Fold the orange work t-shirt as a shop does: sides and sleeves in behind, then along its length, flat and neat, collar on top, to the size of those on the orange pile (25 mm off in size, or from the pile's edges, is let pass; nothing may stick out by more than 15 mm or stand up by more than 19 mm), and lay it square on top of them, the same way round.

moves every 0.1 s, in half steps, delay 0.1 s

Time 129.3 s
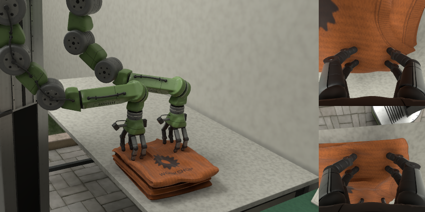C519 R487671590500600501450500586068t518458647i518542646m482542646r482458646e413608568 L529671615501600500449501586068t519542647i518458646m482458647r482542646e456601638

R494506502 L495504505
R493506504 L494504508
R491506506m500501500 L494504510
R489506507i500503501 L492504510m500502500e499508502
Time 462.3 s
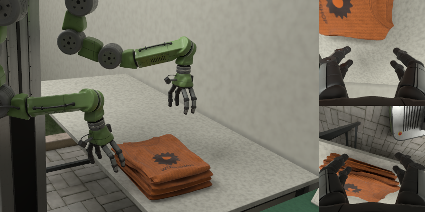C519 R466667561525597507427514567110t518437647i518563647m482563647r482437647e374612554 L535634635504600493449508586100t518558647i518442647m482442647r482558647e456587643

R508468473497510505500 L491490554495500497500
R510466473498510507500 L493492555495500497500
R510466473498510507500 L493492555495500495500
R512466472497510505500 L493492555495500495500
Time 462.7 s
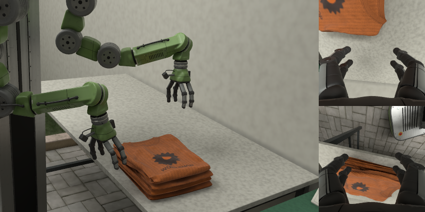C519 R468660555521598505432511572110t518437647i518563647m482563647r482437647e379611554 L533632646507599489450513585100t518558647i518442647m482442647r482558647e454587647

R511466470497510505500 L492494551493500498500
R510470473497510505500 L493496547495500497500
R509474477499508504500 L495496540495500497500
R508478482499506502500 L495496532
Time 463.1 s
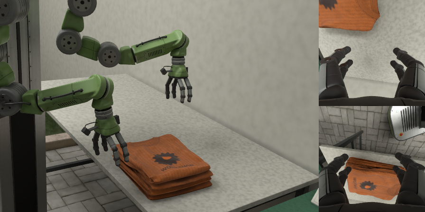C519 R470654550518598501437511577110t518437647i518563647m482563647r482437647e385609554 L532631657509598484450518585100t518558647i518442647m482442647r482558647e453587650

R507482486499504502500 L496498524498500499500
R504488491499504502500 L496498517
R501492494 L497498511
hold
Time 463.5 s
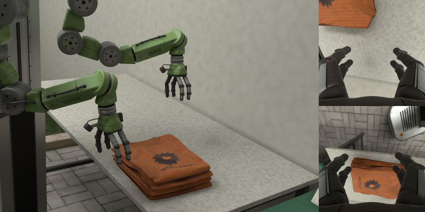C519 R472650547516599500439510579110t518437647i518563647m482563647r482437647e388609554 L532631662510598483450520584100t518558647i518442647m482442647r482558647e454587652

hold
hold
hold
hold
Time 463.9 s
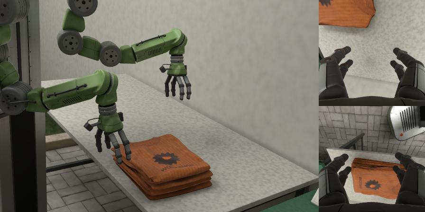C519 R472650547516599500439510579110t518437647i518563647m482563647r482437647e388608554 L532631662510598483450520584100t518558647i518442647m482442647r482558647e454587652

hold
hold
hold
hold
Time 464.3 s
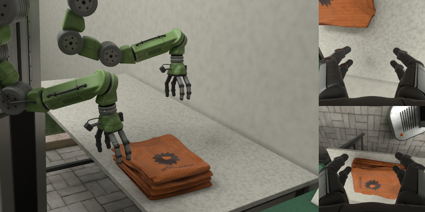C519 R472650547516599500439510579110t518437647i518563647m482563647r482437647e388608554 L532631662510598483450520584100t518558647i518442647m482442647r482558647e454587652

done
